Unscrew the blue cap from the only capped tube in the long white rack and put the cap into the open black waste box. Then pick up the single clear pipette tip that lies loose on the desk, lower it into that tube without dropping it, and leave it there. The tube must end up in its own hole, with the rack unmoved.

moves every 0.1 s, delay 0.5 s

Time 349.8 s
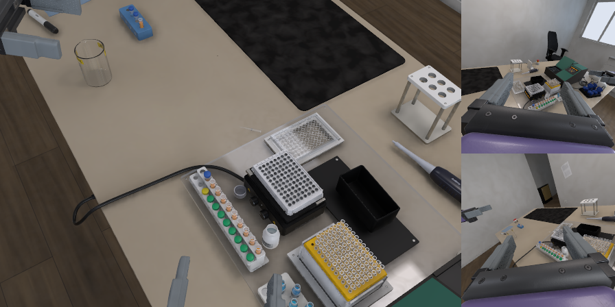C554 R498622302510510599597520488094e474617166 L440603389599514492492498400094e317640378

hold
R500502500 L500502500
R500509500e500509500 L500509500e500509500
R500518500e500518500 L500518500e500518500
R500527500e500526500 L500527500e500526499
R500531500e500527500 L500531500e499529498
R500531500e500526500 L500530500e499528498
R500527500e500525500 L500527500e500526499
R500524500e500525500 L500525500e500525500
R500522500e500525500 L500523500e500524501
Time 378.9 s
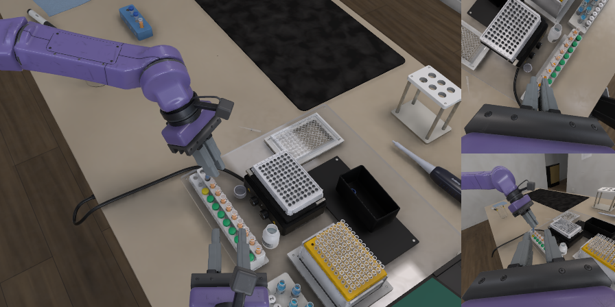C554 R497647327500526597600500500026e490612193 L491676375537589475444500417009e388616395

L497500502495500493500
L497500502495500492500
L497500502495500492500
L497500502495500492500
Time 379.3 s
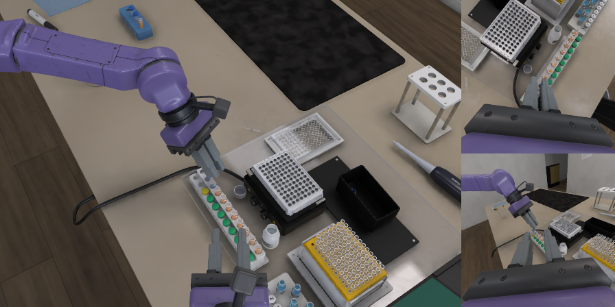C554 R497647327500526597600500500026e490612193 L491676375540587473444500417009e386618396

L496501502495500493500
L497501502495500493500
L497502502495500493500
L498503501
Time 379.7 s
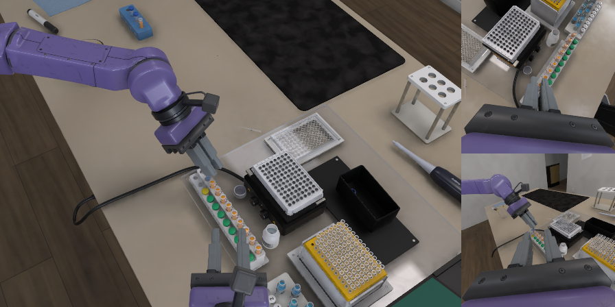C554 R497647327500526597600500500026e490612193 L490676375548582467444500417009e381621398

L499505501498500497500
L500506500
L500507500
L500507500
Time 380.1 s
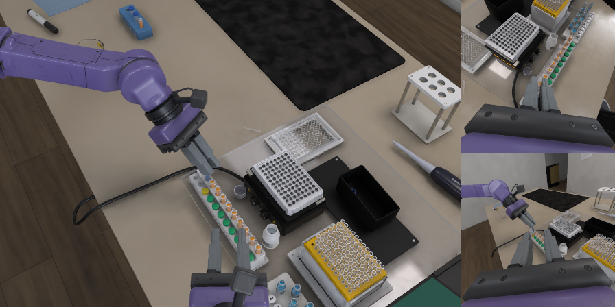C554 R497647327500526597600500500026e490612193 L489677376554576463444500417009e376625400

L499507500
L499507500
L500507500
L500506500
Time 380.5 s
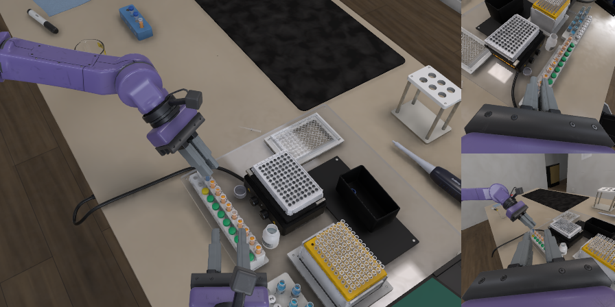C554 R497647327500526597600500500026e490612193 L489678376558572461444500417009e374628401

L500504500
hold
hold
L500500500
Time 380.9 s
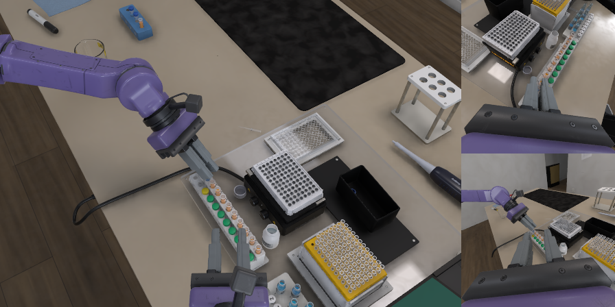C554 R497647327500526597600500500026e490612193 L488681376558572461444500417009e374628401

hold
hold
hold
hold
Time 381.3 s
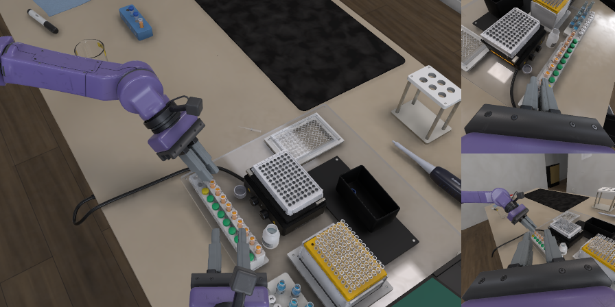C554 R497647327500526597600500500026e490612193 L488682376557572461444500417009e374629401

hold
hold
hold
hold
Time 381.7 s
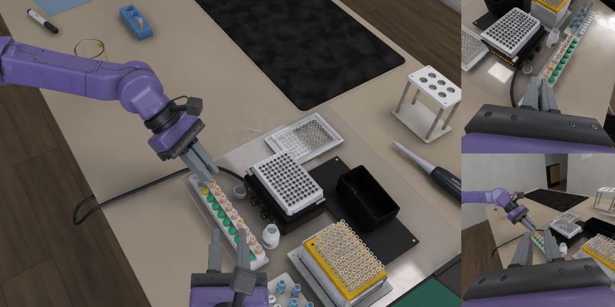C554 R497647327500526597600500500026e490612193 L488682376557572461444500417009e374629401

hold
hold
hold
hold
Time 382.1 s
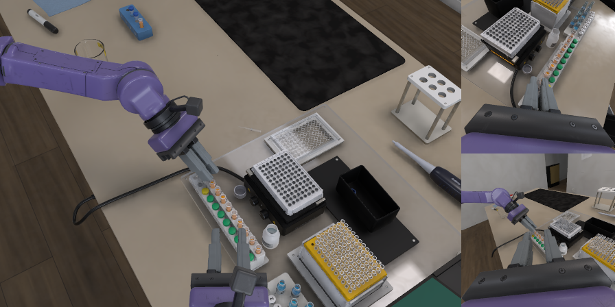C554 R497647327500526597600500500026e490612193 L488682376557572461444500417009e374629401

hold
hold
L500500500500500500508
hold
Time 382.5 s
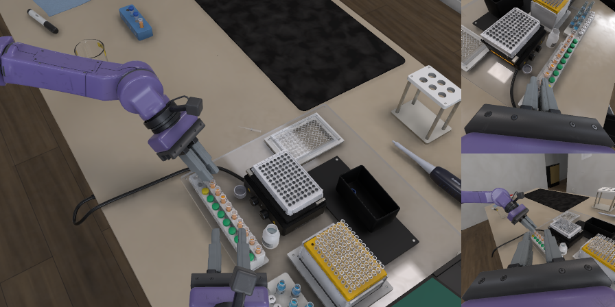C554 R497647327500526597600500500026e490612193 L488682376557572461444500417009e374629401

hold
hold
L500498500
L500493500
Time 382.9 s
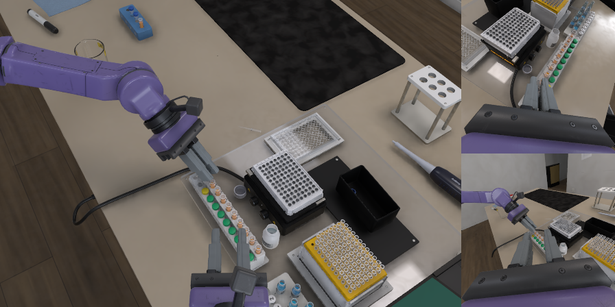C554 R497647327500526597600500500026e490612193 L488682376557572461444500417009e374629401

L500487500
L501481502
L504481507500499500507
L511487518500496499500
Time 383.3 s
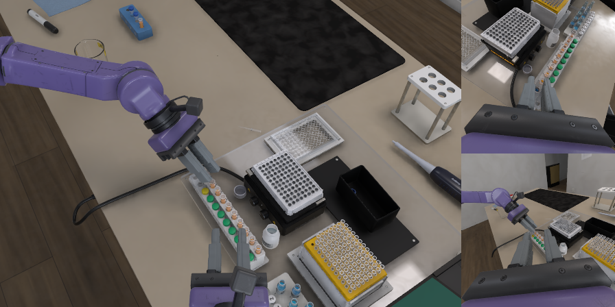C554 R497647327500526597600500500026e490612193 L488682376557572461444500417017e374629401

L518495531499494499500
L526501544499491498500
L531504552499489498500
L534506557499488498500
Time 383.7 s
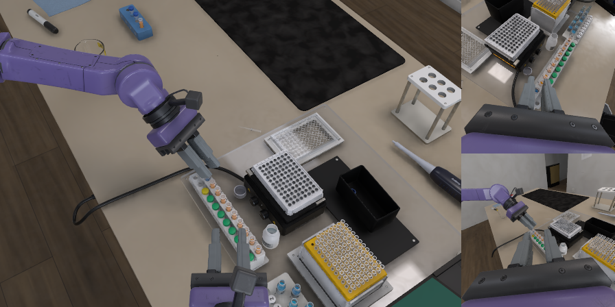C554 R497647327500526597600500500026e490612193 L489678377558572461444500417017e374628401

L535507558499487497500
L535510558499487497500
L532517553500488497500
L526527545500490498500
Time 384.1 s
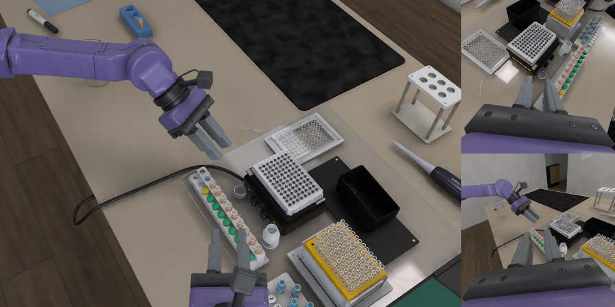C554 R497647327500526597600500500026e490612193 L495676388561571465450500413024e377628400

L519533532500493498500
L511532519
L506524509501497499500
L502513503
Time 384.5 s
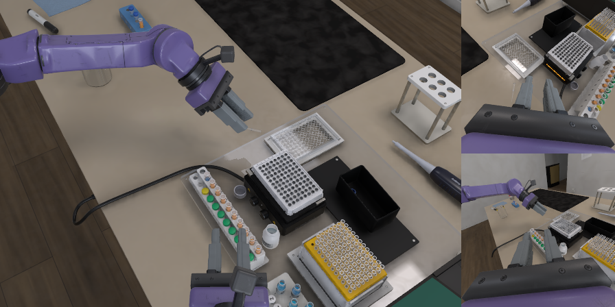C554 R497647327500526597600500500026e490612193 L508678408568568473464499407024e389631398

hold
L500501500
L500501501500500500500
hold
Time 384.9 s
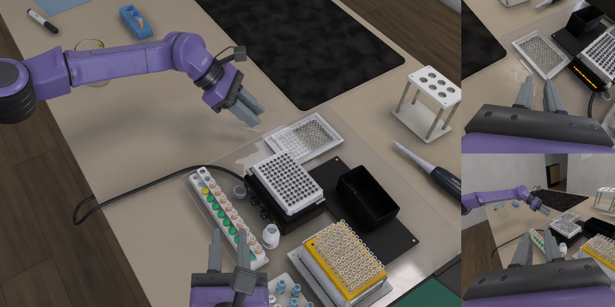C554 R497647327500526597600500500026e490612193 L514689419571567478470499405024e401639393

L500500500
hold
L500502499500501500494
L500509498500502500500
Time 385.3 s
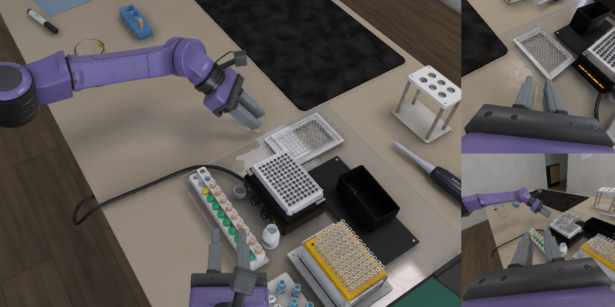C554 R497647327500526597600500500026e490612193 L514691419571567479472500404024e402641392

L500514497
L500516497
L500513499500501500500
L500508500
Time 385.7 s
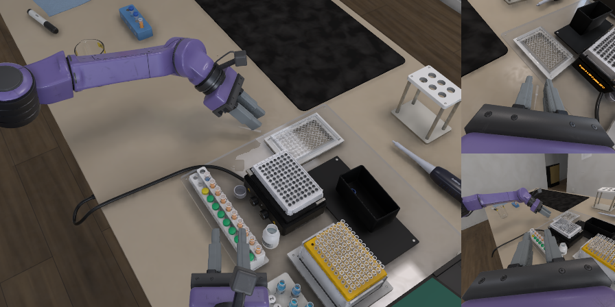C554 R497647327500526597600500500026e490612193 L514691419571567479472500404024e402641392

L500505500
hold
hold
hold
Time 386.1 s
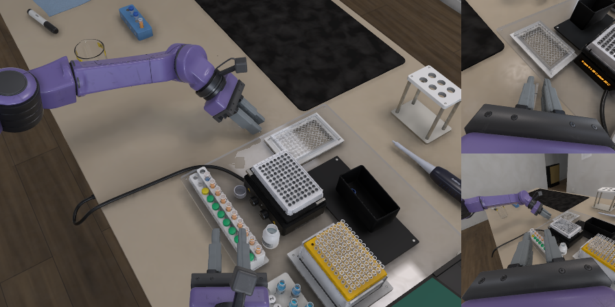C554 R497647327500526597600500500026e490612193 L514696418571567478470500405018e403643391

L500501499500500500489
hold
hold
hold
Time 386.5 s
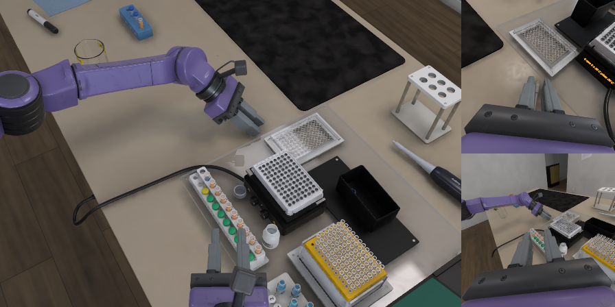C554 R497647327500526597600500500026e490612193 L514697419571567477469500405018e404644391

hold
hold
L499498499
L496494499
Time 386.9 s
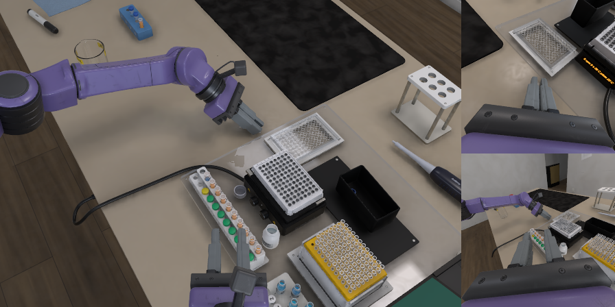C554 R497647327500526597600500500026e490612193 L514697418571567477469500405006e403644391

L486492497
L475492494
L462494489
L453497485
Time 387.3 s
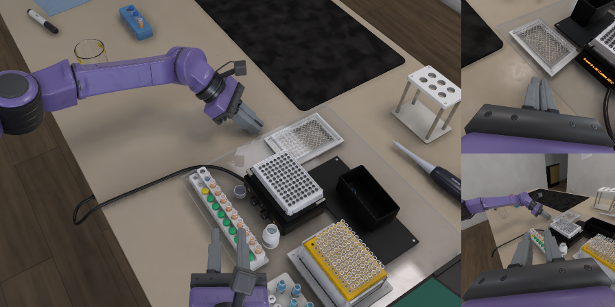C554 R497647327500526597600500500026e490612193 L514697418571567477469500405006e403644391

L449499484
L450500484
L458501486
L469503489
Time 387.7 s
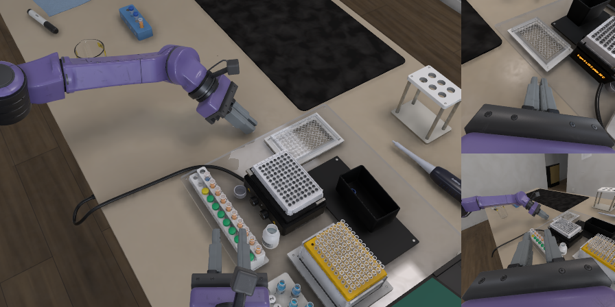C554 R497647327500526597600500500026e490612193 L509695417571567478469500405006e397642395

L482506493
L492508498
L497507499
L499504500
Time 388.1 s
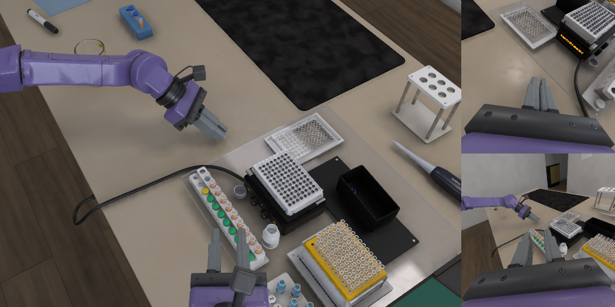C554 R497647327500526597600500500026e491612193 L492694412571567478470501405006e376639401

hold
hold
hold
L500500500500500500508
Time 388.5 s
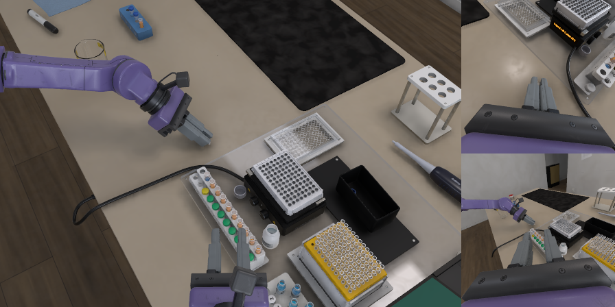C554 R497647327500526597600500500026e490612193 L485696410571567477469500405006e368638402

hold
hold
hold
L500500500500500501510
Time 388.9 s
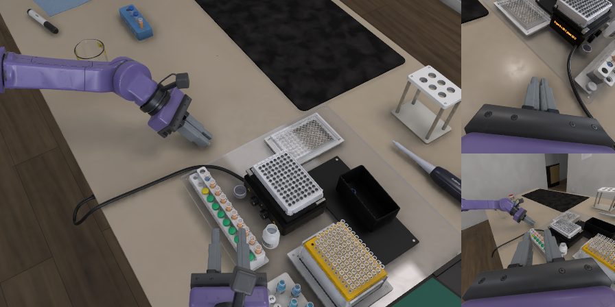C554 R497647327500526597600500500026e490612193 L485697410571567477469500405006e368639402

L500500500501500503500
L501500499502500506500
L502500499503500511500
L502500499505500516500e525481498
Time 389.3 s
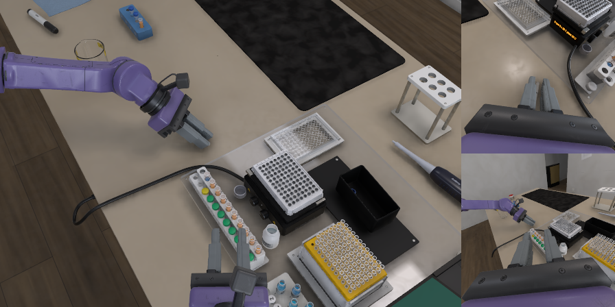C554 R497647327500526597600500500026e490612193 L485697410571567477469500405014e368639402

L503499499507500520500
L502499499508500522500
L502499500508500523500
L502499500508500523500
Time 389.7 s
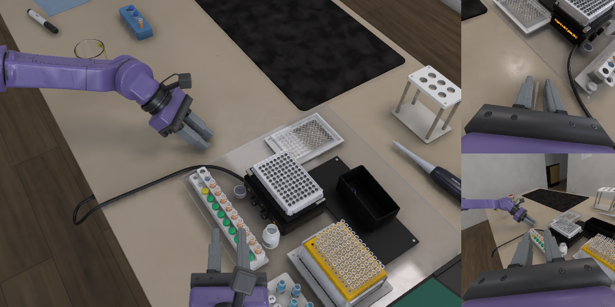C554 R497647327500526597600500500026e490612193 L485697409569569478469500405024e369638402

L503499500507500523500
L503499499508500523500
L503499499508500523500
L502499499508500522500
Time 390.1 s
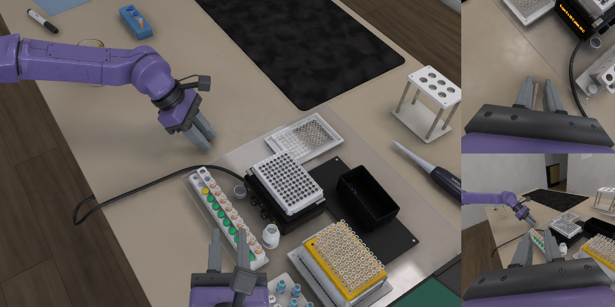C554 R497647327500526597600500500026e490612193 L486697409549586484469500405024e378631400

L502499499506500519500
L501500499505500515500
L501500499
hold
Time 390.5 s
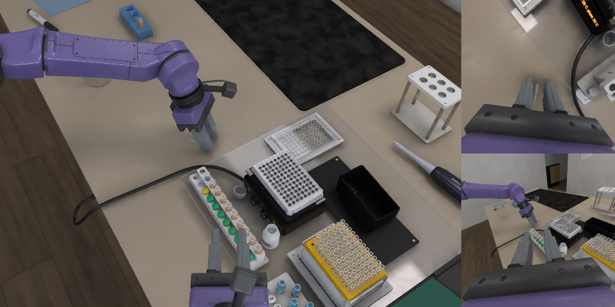C554 R497647327500526597600500500026e490612193 L487697409527596491469500405024e392625396

hold
L499500500500500501500
hold
hold
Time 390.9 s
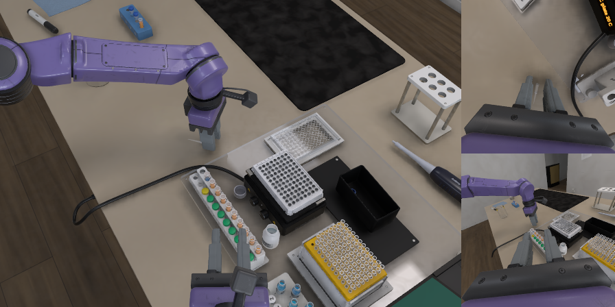C554 R497647327500526597600500500026e490612193 L487697409502600499469500405024e407623387

hold
L500502500500500500494
L501504500
L501507500
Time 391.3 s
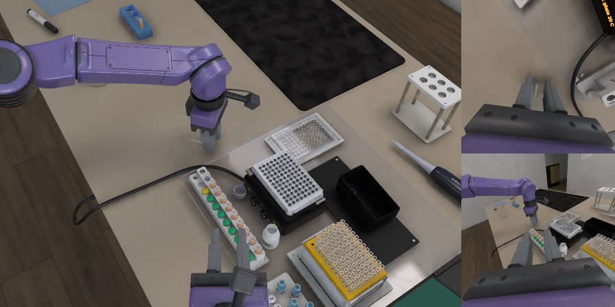C554 R497647327500526597600500500026e490612193 L487697409500600500469500405024e409623386

L501508500
L500507499
hold
hold
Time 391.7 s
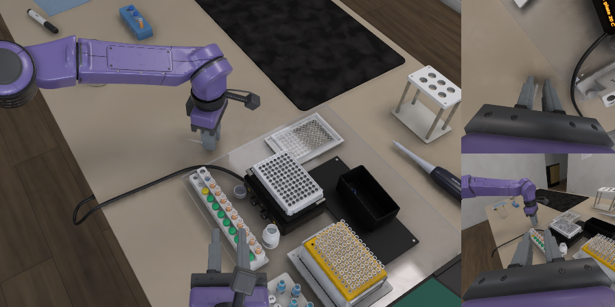C554 R497647327500526597600500500026e490612193 L487697409500600500469500405018e409623386

hold
hold
L500501500500500500488
hold
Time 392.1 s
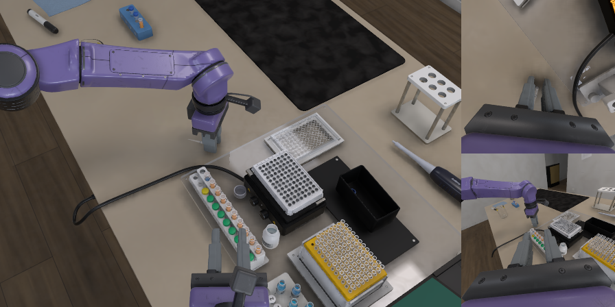C554 R497647327500526597600500500026e490612193 L488700409500600500469500405018e410625385

L499501500
hold
L500501500500500500497
L500501500500500500505
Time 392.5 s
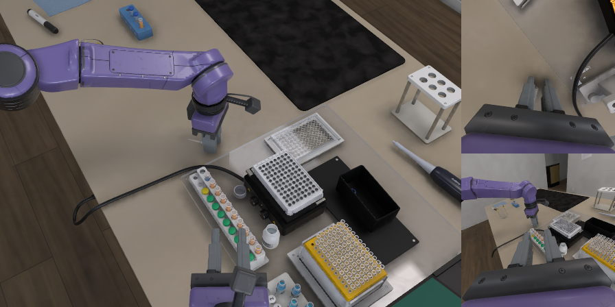C554 R497647327500526597600500500026e490612193 L488700409500600500469500405017e410625386

hold
hold
hold
hold
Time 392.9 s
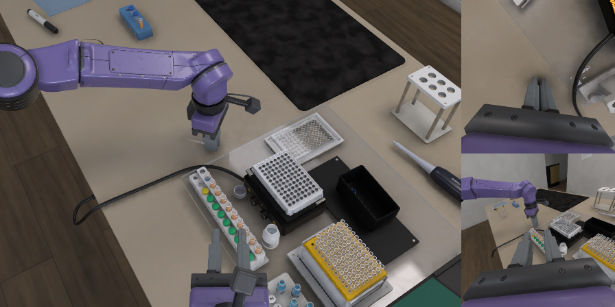C554 R497647327500526597600500500026e490612193 L488700409500600500469500405006e410625386

L500495500
L500487500
L500473500500500499500
L499461499501499498500
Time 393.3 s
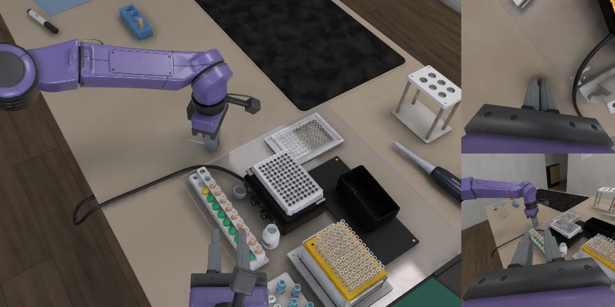C554 R497647327500526597600500500026e490612193 L488700409500600500469500405006e410625386

L500451495503497493500
L499448491505494488500
L499451486507490482500
L499458482509487476500
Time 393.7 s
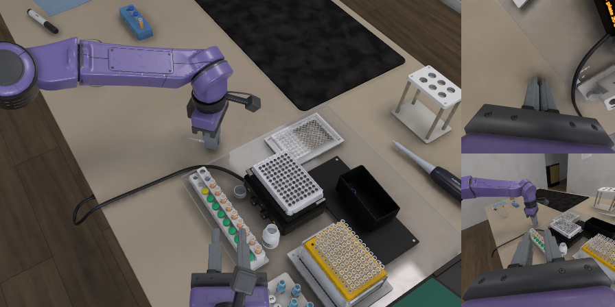C554 R497647327500526597600500500026e490612193 L488698409500600500469500405006e409624386

L499469478509486472500
L500479477508486470500
L500486476507487469500
L500489476506487468500
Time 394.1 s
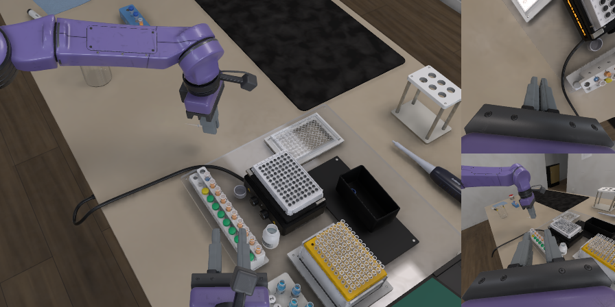C554 R497647327500526597600500500026e491612193 L488681407510599505474507404006e403615388

L499489476505488467500
L499490476503489467500
L500490476502490467500
L500489477502491466500
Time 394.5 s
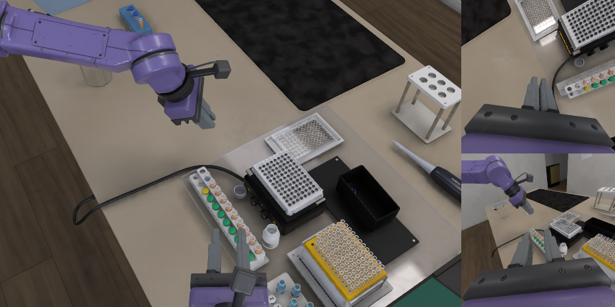C554 R497647327500526597600500500026e491612193 L487670400540590520496524403006e385608393

L500489477502492466500
L500489478501493465500
L501489479501495465500
L500491481500496466500
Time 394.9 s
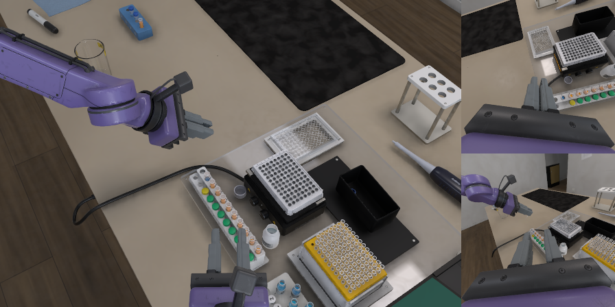C554 R497647327500526597600500500026e491612193 L487666392567567533520526406006e373610396

L500498486500497470500
L500505490500498476500
L500512495500499484500
L500514499500499491500
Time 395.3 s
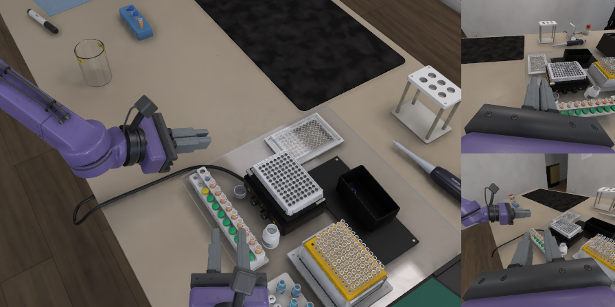C554 R497647327500526597600500500026e491612193 L487663383585535540537516409006e370617399

L500511500
L500506501
hold
hold
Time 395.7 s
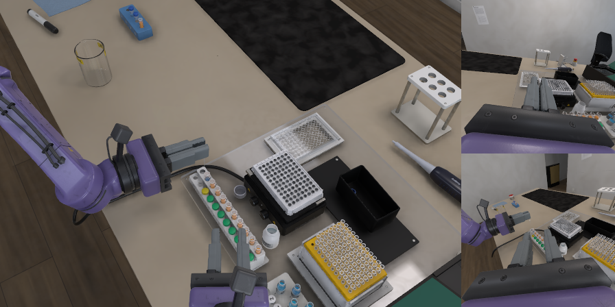C554 R497647327500526597600500500026e490612193 L487662378590505543543502410006e375624400

hold
L500502500
L500504500
L500508500
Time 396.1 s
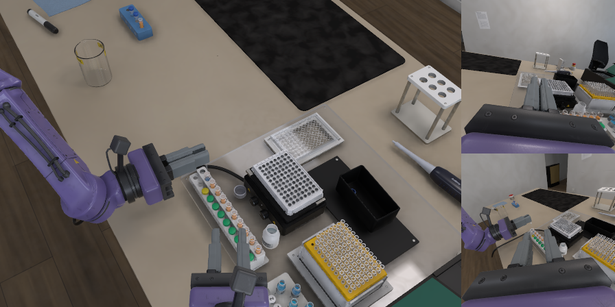C554 R497647327500526597600500500026e490612193 L487665378590500543543500410006e378627400

L500511500
L500513500
L500513500
L499514500
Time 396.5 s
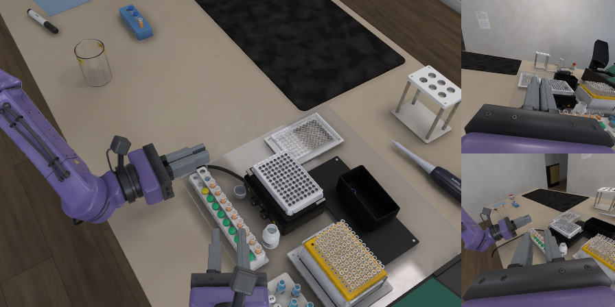C554 R497647327500526597600500500026e490612193 L487666378590500543543500410006e378628400

L499514500
L500514500
L500513500
L500511500
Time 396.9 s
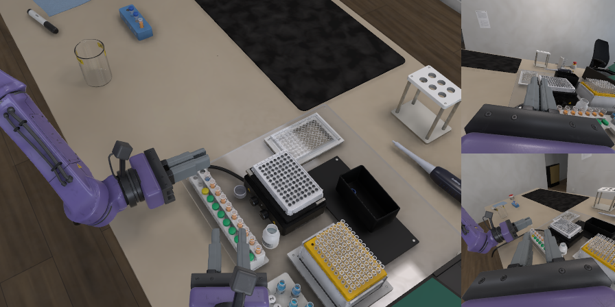C554 R497647327500526597600500500026e490612193 L487669378590500543543500410006e380629400

L500509500
L500506500
hold
hold
